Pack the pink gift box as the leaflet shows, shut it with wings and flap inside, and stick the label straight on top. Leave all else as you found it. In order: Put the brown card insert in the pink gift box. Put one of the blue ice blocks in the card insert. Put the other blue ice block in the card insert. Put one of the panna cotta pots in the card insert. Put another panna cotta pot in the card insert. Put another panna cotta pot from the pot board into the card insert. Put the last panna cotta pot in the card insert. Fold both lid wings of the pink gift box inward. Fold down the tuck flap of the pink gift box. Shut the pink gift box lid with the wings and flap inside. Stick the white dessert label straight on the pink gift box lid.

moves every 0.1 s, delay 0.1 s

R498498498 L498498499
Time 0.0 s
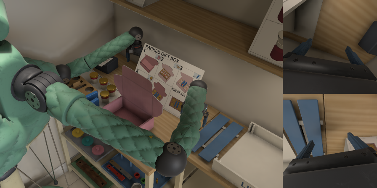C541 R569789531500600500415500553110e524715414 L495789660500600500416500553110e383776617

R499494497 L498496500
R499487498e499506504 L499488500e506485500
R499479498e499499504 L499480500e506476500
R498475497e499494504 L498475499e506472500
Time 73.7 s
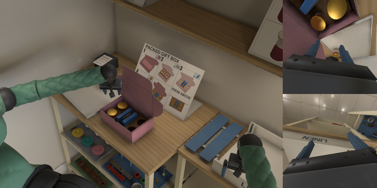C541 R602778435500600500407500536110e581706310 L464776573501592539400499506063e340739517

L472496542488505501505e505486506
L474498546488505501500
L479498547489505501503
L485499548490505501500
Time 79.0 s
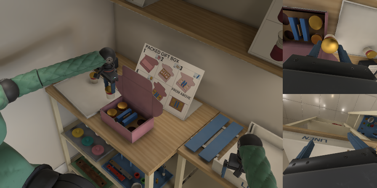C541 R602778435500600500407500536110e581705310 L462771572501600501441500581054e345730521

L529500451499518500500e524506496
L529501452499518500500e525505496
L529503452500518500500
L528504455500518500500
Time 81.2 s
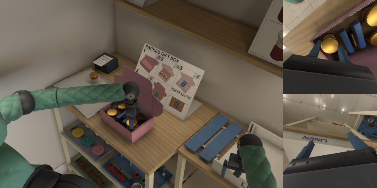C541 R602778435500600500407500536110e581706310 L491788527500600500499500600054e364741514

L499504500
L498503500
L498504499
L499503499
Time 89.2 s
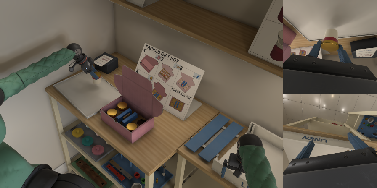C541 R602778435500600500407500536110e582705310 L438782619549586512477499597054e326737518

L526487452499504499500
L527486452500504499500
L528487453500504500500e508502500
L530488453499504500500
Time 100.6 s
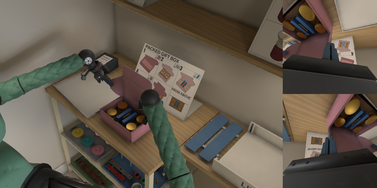C541 R515767527508584554401500514003e547775388 L464767579554584507487500599002e323739516

R491498501500515500500 L500498492500484499500
R491498502501515500500 L501498492501484499500
R491498502501516500500 L502498492501485499500
R491498502501516500500 L502498492501485499500e507504499
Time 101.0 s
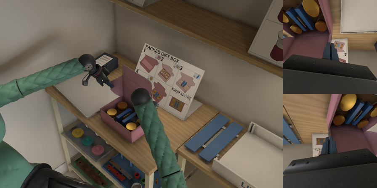C541 R512767528520584551407500536003e540778394 L464767576551584520464500593002e321742515

R491498502501515499500 L502498492501484499500
R491499502501515499500 L502498492501484499500
R492499502502515499500 L502499492501485498500
R491500501503515498500 L502500491502485497500
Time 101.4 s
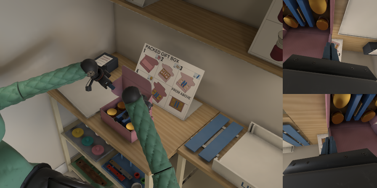C541 R509767529532583546418500557003e533781400 L465767573546583532443499582002e322744514

R491501500505514497500 L501501491503486496500
R490502500506513496500 L500502491505487494500
R490504498508511494500 L498504491506489492500
R490506496509509492500 L497506491508491491500
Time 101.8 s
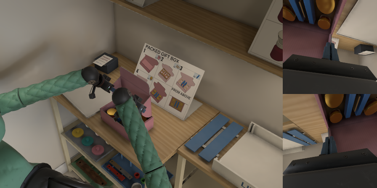C541 R505768530546577544431500572003e527784404 L466769570544577546428500569002e322749511

R492508494511505490500 L495508491510495489500
R493509493511502490500e504505485 L493509492510498489500e483520483
R494510492510500490500 L493510493510499490500
R494511493510500490500 L494511493510500490500
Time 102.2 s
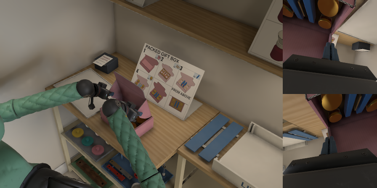C541 R502772528559561553435497576003e526788399 L464772567553561559424503565002e315759504

R495512493511501490500 L494511493511500490500
R495512494511501490500 L494512494511500490500
R496513494510500490500 L495513494510500490500
R497513495510500490500 L496513495510500490500
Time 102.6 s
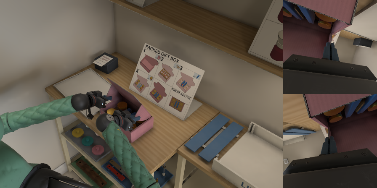C541 R499776526567544560435496576003e527790391 L462776565560544567424504565002e308770493

R498511496508500492500e501502492 L497511496508499492500
R498508497506500495500e501501497 L498508496506499495500
R499505498503501498500e499501500 L499505498503500498500
L499502498500500500500
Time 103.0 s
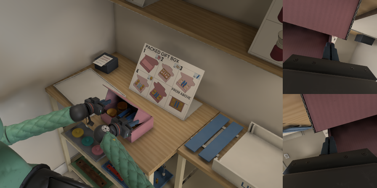C541 R498781524571526565434495575003e528791386 L460781563565526572425506566002e307781482

hold
hold
R501500499499500501510
hold
hold
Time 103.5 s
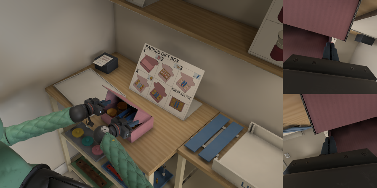C541 R498781524572525565434495575008e528791386 L460781563565525571425506566002e306782481

hold
R498498498
R493497491499499500500
R488495484498498499500
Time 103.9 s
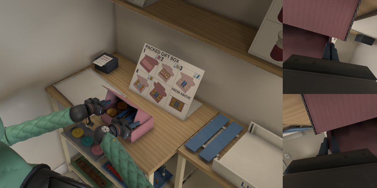C541 R498781524572526565434495575013e528791386 L460781563565525572425506566002e306782481

R489496484495498500503
R494499489492498500497
R498501493491499500500
R500502496490499501493e502496508
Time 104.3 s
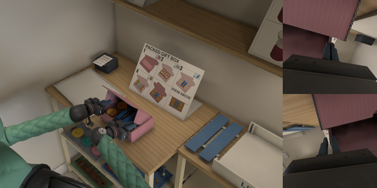C541 R494781519570531565432500573016e528792384 L460781563565525571425506566002e306781481

R501501497490499501500
R501501496490499501500
R501501496491500501500 L500500499
R501502497491500500493
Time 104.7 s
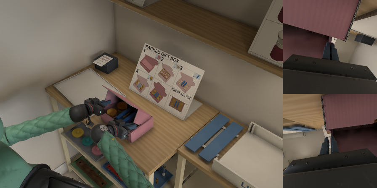C541 R494782517568541561431510571008e529790386 L460781563565525571425506566002e306781481

R501506497493500500500
R500510498
R500510499499500501500
R501508499
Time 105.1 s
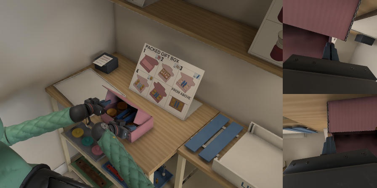C541 R495784516568546557431517570000e529790386 L460781563565525571425506566002e306781481

R501506500e501498501
R501508500e501498502
R501508500499500500500e500500502
R501508500e498502501
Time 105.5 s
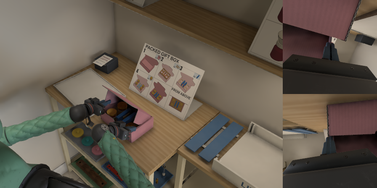C541 R495787517568546557431516570000e529790386 L460781563565525571425506566002e307781481

hold
hold
R500497498497499501500
R499486495496497501511
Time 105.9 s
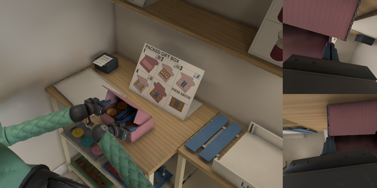C541 R495787517569545557431517570000e529790386 L460781563565525571425506566002e307781481

R497479490493493501500
R495479483490490500521
R494481481488488499500e519486499
R494482480488487499510e521484499
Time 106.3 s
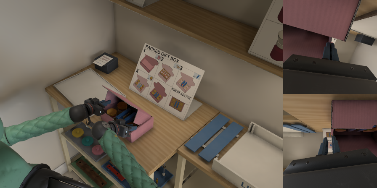C541 R494781514564550558426522564015e533788386 L460781563565525571425506566002e306782481

R494482481487487500500
R494483481487487500509
R494482482487487499500
R495483483488487499506
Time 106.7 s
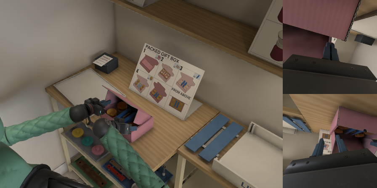C541 R491773505552562559415534540041e542781384 L460781563565525572425506566002e306782481

R496481489488487499500 L500500499500501501500
R497480495487487499500 L499500500501501502500
R497479505487487500500 L499500500501502502500
R498478512487487500500e507480527 L499501500501502502500
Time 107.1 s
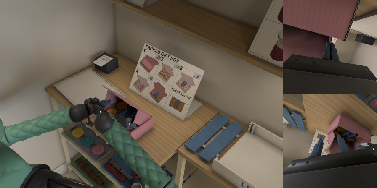C541 R489765500542572556410540515047e547775387 L460781563566525571426505567002e306781481

R499477517487487499500 L499501500501502502500
R500476519488487499500 L499501500501502502500
R500476519488487500500 L499501500501502502500
R501476519487487500500e508469533 L500501500500502502500
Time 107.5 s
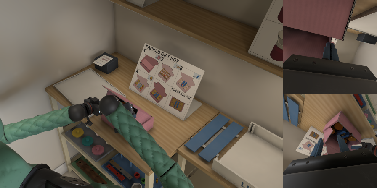C541 R489758506533581549410542492047e550766399 L460781563567525570428502569002e304779483

R500476519487487499500e517454533
R501475519488487499500e519445532
R501477519488487500500e516445529
R500478521488487500500e512445529
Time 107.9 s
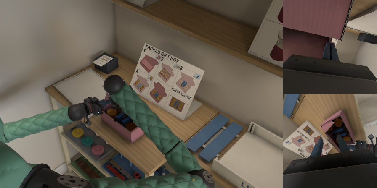C541 R489747516525590537415538464047e556748413 L459782564568525568429501571002e303778484

R495487526488487500500e504449531
R491496531489488499500e497455533
R489505535491490499500e492459534
R488510534492492500500e486472532 L500500499500500501500
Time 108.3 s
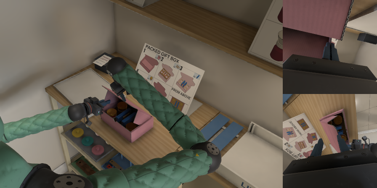C541 R488741528520595524424531442047e559725426 L459782564568525568429501571002e303778484

R489509529494493500500
R492507520496495500500 L501500499
R495504509
hold
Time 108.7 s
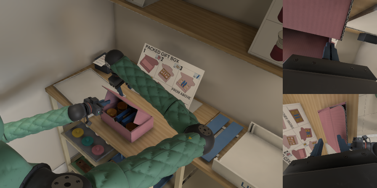C541 R484746540518597516431524432047e553717436 L459782564569525568429500571002e303778484

R500499498
hold
hold
hold
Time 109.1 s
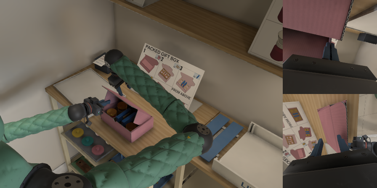C541 R483746541518597517431524432047e553717437 L459782564568525568429500571002e303778483

hold
R501499499
hold
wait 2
R493505493500499500500
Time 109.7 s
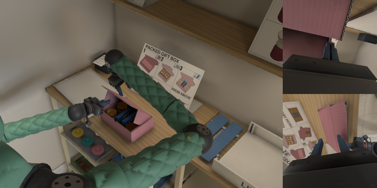C541 R483746541518597517431524432047e553717437 L459782564568525568429500571002e303778484

R487512487501499500500
R487518487504499498500
R491521490506500495503
R495526493506500493500
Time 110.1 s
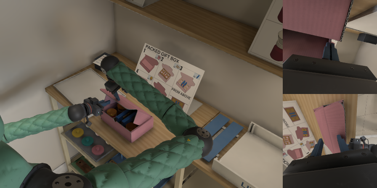C541 R479752537520596521433529432046e553721435 L459782563568525568429500571002e303778483

R500527498506500494500
R504525502
R507522505500500500500
R507516505497500503500
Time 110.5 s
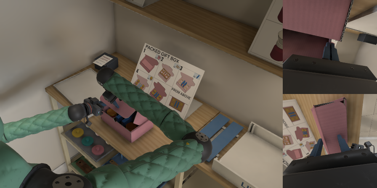C541 R479762537526593526434537434049e553725433 L459782564568526568429500571002e303778484

R507511505494500505500
R506508504493500506500
R506506503494500507500
R505505503494500506500
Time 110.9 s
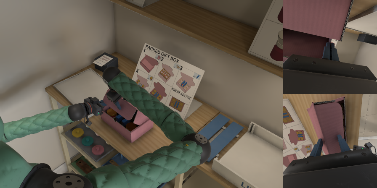C541 R481767539518597518432526431050e552727433 L459782564568526568429500571002e303777484

R505505502495500505500
R504504502497500503500
hold
hold
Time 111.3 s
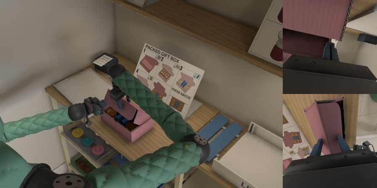C541 R482768540512599512431517430050e551729433 L460782564568526568429500571002e303777484

hold
R501501499500500500497
R501501499500500500496 L500498499500500500510
R501501499500500500508
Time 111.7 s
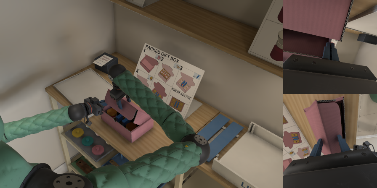C541 R482768541511599512431517430050e551729433 L460782564568526568429500571002e303777484

R501501499500500499510
hold
R501499499500500500490 L499498497
L494496491500498500500e498500499
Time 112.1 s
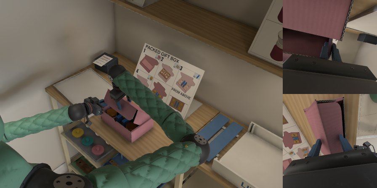C541 R482768540512599512431517430059e551729434 L460782564568526568429500571012e303777484

L489493485499497499500
L488494485498498502503
L491496489498499506497
L494499494499500508500
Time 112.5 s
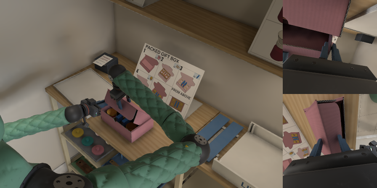C541 R482768540512599512431516430050e551729433 L455780559566529570427500568013e300777483

L497501499500500509493
L497502500500500510500
L498502500499501510500
L498502500499501510500
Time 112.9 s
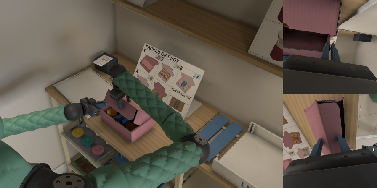C541 R482768540512599512431516430050e551729433 L454781558561538569428491569007e298772487

L498502500499501510493
L498506499499501507500
L499509499
L500510499500500501500
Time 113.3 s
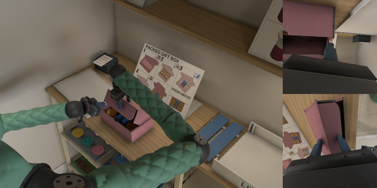C541 R482768540512599512431516430050e551729433 L453783559557545568430483570000e299767492

L500509500500500501500e505500502
R501500499 L501507500
L501507500
hold
